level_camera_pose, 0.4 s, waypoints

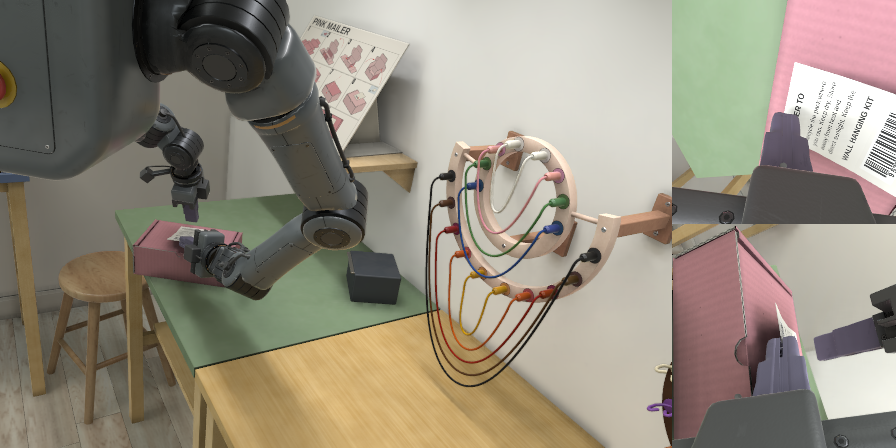R -258 627 1160, -62 19 76, 2 -97 26, 0. L -270 606 1256, 2 93 37, -6 37 -93, 0. Base. Camera 722, 6 42 91, 99 -13 0
R435657540438519576502403526000 L432652564502593537494537407000 B500500500

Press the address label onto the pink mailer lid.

R436657540438519576502403526000 L435659564503593537493538408000
